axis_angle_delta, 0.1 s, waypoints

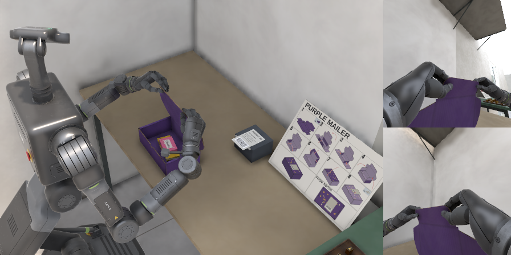R 465 -85 1039, 23 96 -17, 52 2 85, 0, tips 20 46 123, 22 60 127, 5 51 124, -12 48 122, -28 51 110. L 466 91 1037, 24 -96 -17, -52 2 -85, 0, tips 19 -45 123, 21 -59 127, 5 -51 124, -12 -48 121, -28 -51 110. Base. Camera -180 -1239 2166, 38 64 -67, 86 -51 0

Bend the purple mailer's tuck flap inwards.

right position: -0.7 -0.2 -1.5; rotation: 0.15 -0.95 0.28 16.9; thumb: -0.1 3.4 -2.1; index: -0.3 -3.2 -1.7; middle: 0.0 -0.9 -0.5; ring: 0.0 0.1 0.0; little: 0.0 0.2 0.0
left position: -0.7 -0.2 -1.5; rotation: -0.15 -0.95 -0.26 17.2; thumb: 0.0 -3.4 -2.1; index: -0.2 3.2 -1.7; middle: 0.0 0.9 -0.5; ring: 0.0 -0.1 0.0; little: 0.0 0.0 0.0
base: 0.0 0.0 0.0
